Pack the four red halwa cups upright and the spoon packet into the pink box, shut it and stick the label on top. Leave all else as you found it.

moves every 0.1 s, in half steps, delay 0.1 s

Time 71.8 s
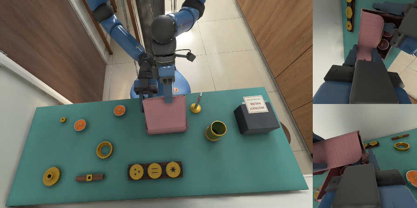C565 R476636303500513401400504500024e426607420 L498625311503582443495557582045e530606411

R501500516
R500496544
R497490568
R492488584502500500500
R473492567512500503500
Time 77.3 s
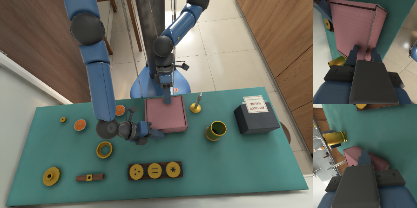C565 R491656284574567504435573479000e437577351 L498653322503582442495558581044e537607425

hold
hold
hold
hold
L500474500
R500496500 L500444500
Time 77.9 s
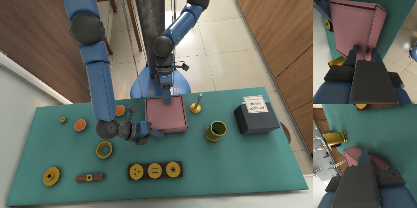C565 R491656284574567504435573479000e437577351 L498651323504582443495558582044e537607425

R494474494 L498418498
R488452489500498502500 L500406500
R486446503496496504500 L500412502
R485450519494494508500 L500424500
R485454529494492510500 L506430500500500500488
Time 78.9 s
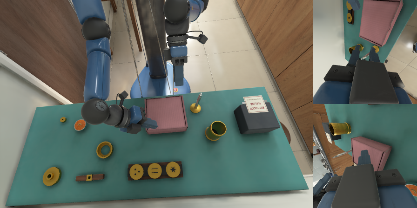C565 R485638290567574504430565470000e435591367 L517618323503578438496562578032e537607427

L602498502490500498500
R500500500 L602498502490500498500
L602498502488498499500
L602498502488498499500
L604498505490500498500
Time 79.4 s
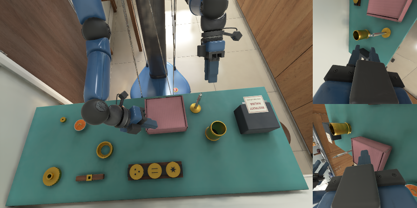C565 R485638290567574504430565470000e435591367 L543617324503572431496569572032e534606438

L604498503490500498500
L604500503490498500500
L604498503490498500500
L602498502490500498500
L602500504490500498500
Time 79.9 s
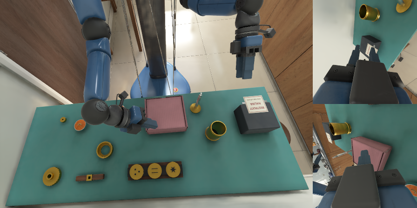C565 R485638290567574504430565470000e435591367 L572617324503565424497576565032e529606432

L600502504490498500500
L586514504490498500500
L570532501490500498500
L548552500490500498500
L528568501490498500500
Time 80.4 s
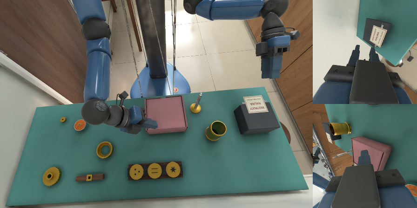C565 R486638290567574504430565470000e435591367 L594624325504557418497582557032e533607425

L512582501490498500500
L502584500490500500500
L500568502494500498500
L500546502496498498500
L500522500
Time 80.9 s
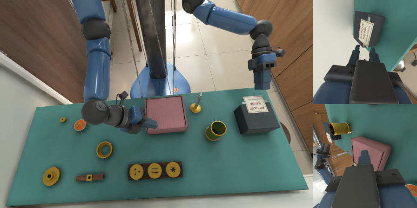C565 R486638290567574504430565470000e435591367 L595643325505550414497586550032e531607426

L498506500
hold
L500500500
hold
hold
L501506482500502500500
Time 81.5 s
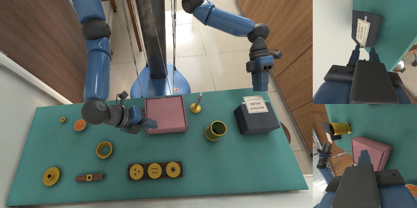C565 R486638290567574504430565470000e435591367 L595644324505550414497586550032e531607426

L504512464
L504510460500502502500
L503504466
L501500482500500500500
hold
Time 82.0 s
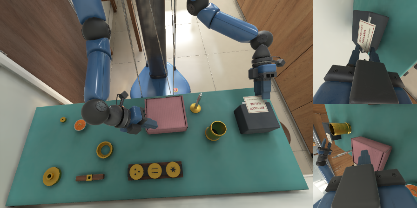C565 R486638290567574504430565470000e435591367 L596646316504550414497586550032e536607422

L498500502
L498500502500500500468
hold
hold
hold
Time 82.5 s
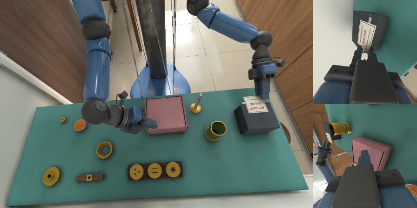C565 R485638290567574504430565470000e435591367 L596646316504550414498586550008e536607422

hold
hold
hold
hold
L500500502501500486500
L500496502501500472500
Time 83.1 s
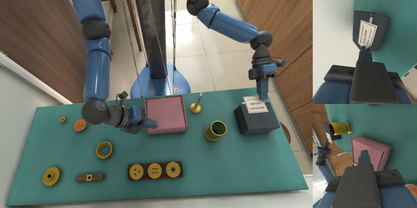C565 R485638290567574504430565470000e435591367 L596645316506549413501587550000e535607422

L498494502503500468500
L498492502503500468500
L498490502501502470500
L496486502501502474500
L494480502501500480500
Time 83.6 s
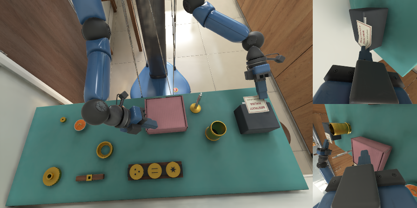C565 R486638290567574504430565470000e435591367 L595644316520548414525582552000e532607427

L492474502501500488500
L490468502498502494500
L490466502
L490466504496502502500
L490466506498502504500
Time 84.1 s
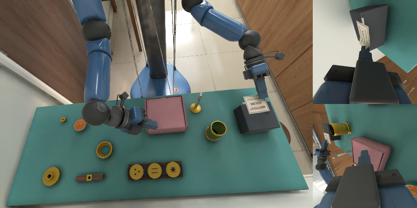C565 R486638290567574504430565470000e435591367 L593638316523547415529580552000e530607429

hold
hold
hold
L500500498498502500500
hold
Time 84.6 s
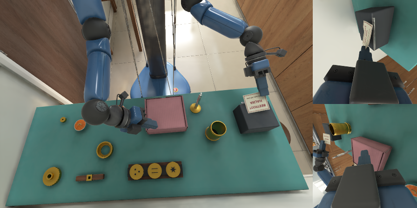C565 R486638290567574504430565470000e435591367 L593637316521547414529581552000e530607429

hold
hold
hold
L496472500500500506500
L490442500499500512500
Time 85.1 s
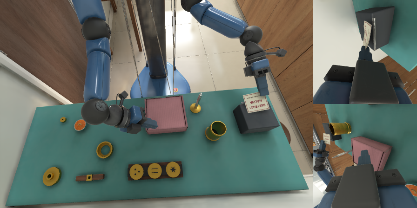C565 R486638290567574504430565470000e435591367 L592634316520547414527582551000e530607429

L484420499499500516500
L474412499501500518500
L446436496503500516500
L420470491503498512500
L404490488504498508500
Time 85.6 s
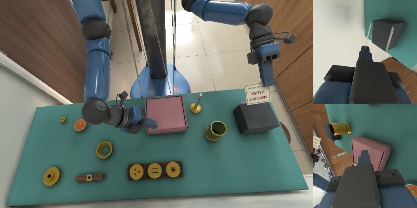C565 R486638290567574504430565470000e435591367 L580617315514551415515584553000e530607430

L397498485506500506500
L392500487506500506500
L392500487506500508500
L394502487506500508500
L394502487506498508500
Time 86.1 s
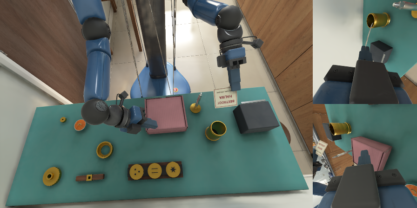C565 R485638290567574504430565470000e435591367 L551617311512556418509581558000e534606435

L392502487506498508500
L392500487506500508500
L394500487506500508500
L394502487506500508500
L394504487506500508500
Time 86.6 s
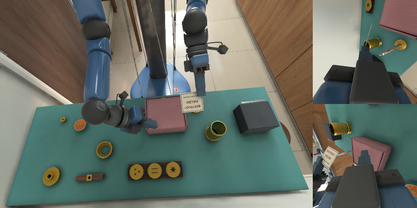C565 R486638290567574504430565470000e435591367 L521617308509561422503579562000e537607427

L400508488506500508500
L422530491508500508500
L448556496508500508500
L476574501506500506500
R506500502 L494580506504500504500
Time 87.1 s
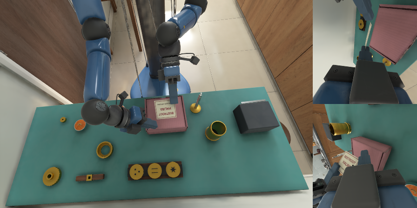C565 R485638290567574504430565470000e435591367 L503629306506566425497575566000e534607420

R528504509 L499572514502500504500
R549508516 L499556520
R565514523 L501544524
R571518527 L501534520
R553526530 L499518512
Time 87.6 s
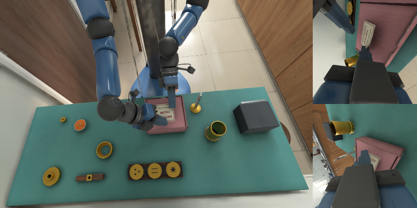C565 R501642296567574504430565470000e440593370 L503645311505567426496574567000e537607425

R529532527
R511532517
R504526506
R500516502
hold
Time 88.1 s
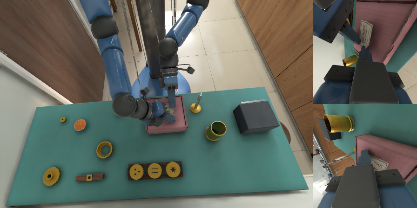C565 R503647299567574504430565470000e441594372 L503645311505567426495574567000e537607425

hold
L500500500500500500514
hold
hold
hold
